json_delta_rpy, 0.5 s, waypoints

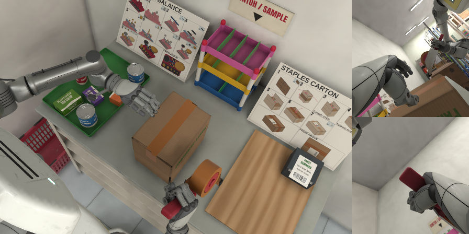R 339 -114 1190, 48 78 39, 31 -57 76, 0, tips 22 62 113, 21 39 76, 6 37 75, -10 33 71. L 550 95 1076, -3 -77 -63, 3 63 -77, 61, tips 12 -12 133, 25 -88 135, 7 -89 135, -11 -89 131. Base. Camera 79 -226 2024, 46 21 -86, 50 -86 6

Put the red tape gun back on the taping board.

{"right": {"position": {"x": 43.5, "y": -60.9, "z": -79.6}, "rotation": {"roll": -29.0, "pitch": 3.4, "yaw": 18.1}, "thumb": {"thumb_x": 1.0, "thumb_y": 4.0, "thumb_z": -4.5}, "index": {"index_x": 2.0, "index_y": 11.8, "index_z": -18.1}, "middle": {"middle_x": 2.0, "middle_y": 12.0, "middle_z": -7.0}, "ring": {"ring_x": 1.2, "ring_y": 10.9, "ring_z": -15.1}}, "left": {"position": {"x": 20.8, "y": 83.5, "z": -47.5}, "rotation": {"roll": 3.8, "pitch": -0.3, "yaw": 2.0}, "thumb": {"thumb_x": -0.3, "thumb_y": -1.1, "thumb_z": 0.1}, "index": {"index_x": 0.0, "index_y": -0.1, "index_z": 0.0}, "middle": {"middle_x": 0.0, "middle_y": -0.1, "middle_z": 0.0}}, "base": {"forward": -0.1, "left": -0.1, "turn_left": 0.0}}
